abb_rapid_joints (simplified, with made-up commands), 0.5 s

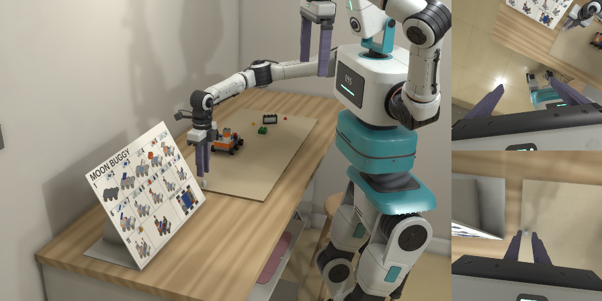R joints 77 24 -83 65 -101 87 -103, 576 -173 67, 0 0 -100, -60 -80 0, 27. L joints 162 30 -118 85 148 -110 50, 330 174 530, 0 0 -100, 0 -100 0, 128. Torso joints 384. Base. Camera 818 1492 923, -17 -89 -42, -98 19 0
T_ROB_R: MoveAbsJ [77.5,24.2,-83.3,64.7,-100.9,86.5,-103.0], v10, fine, tool0;
T_ROB_R: g_MoveTo 26.8;
T_ROB_L: MoveAbsJ [162.1,29.5,-118.1,84.9,148.4,-110.0,50.1], v10, fine, tool0;
T_ROB_L: g_MoveTo 128.0;
Set_torso [383.7];
Set_base [0.0,0.0,0.0];

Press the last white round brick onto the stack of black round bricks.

T_ROB_R: MoveAbsJ [76.8,24.1,-83.3,64.5,-101.4,86.0,-97.8], v10, fine, tool0;
